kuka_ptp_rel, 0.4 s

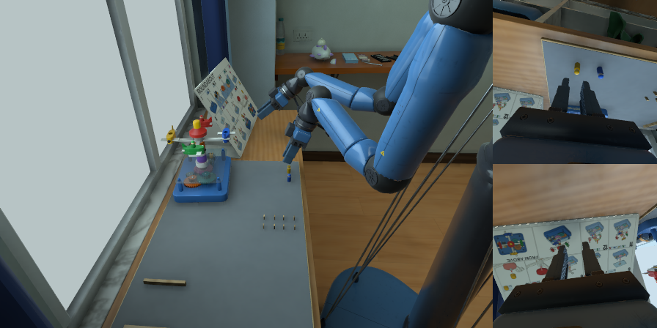R joints 13 11 89 32 -63 -44, 647 -237 968, 68 33 -66, -44 90 0, 30. L joints -43 5 103 -20 -98 60, 440 -12 941, 35 14 -93, -38 92 0, 24. Torso joints 778. Base. Camera 132 819 1502, 41 -73 -55, -88 -47 -4

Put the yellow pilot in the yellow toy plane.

L: PTP_REL {A1 -0.07, A2 -0.74, A3 -4.31, A4 0.11, A5 4.67, A6 1.80}
